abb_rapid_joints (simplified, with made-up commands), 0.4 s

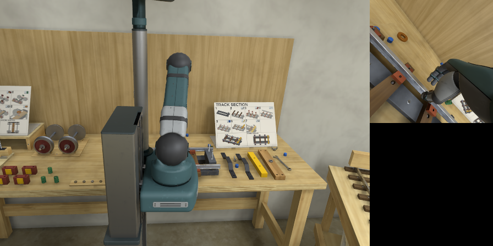R joints -85 39 112 -10 -13, 105 567 112, 14 4 -99, -9 100 3, 30, tips 15 25 125, 21 70 125, 4 70 126. Torso joints 703. Base. Camera 52 -802 781, 6 93 -37, 100 -4 4
MoveAbsJ [-84.8,38.8,111.7,-9.7,-12.8], v10, fine, tool0;
g_MoveTo 29.9;
Set_thumb [14.8,24.6,124.8];
Set_index [21.0,69.5,125.4];
Set_middle [4.4,69.5,125.6];
Set_torso [703.5];
Set_base [0.0,0.0,0.0];

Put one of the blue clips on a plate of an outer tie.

MoveAbsJ [-79.7,32.4,115.9,-7.9,-18.1], v200, fine, tool0;
g_MoveTo 30.3;
Set_thumb [15.0,24.3,124.8];
Set_index [21.0,69.6,125.3];
Set_middle [4.4,69.7,125.6];
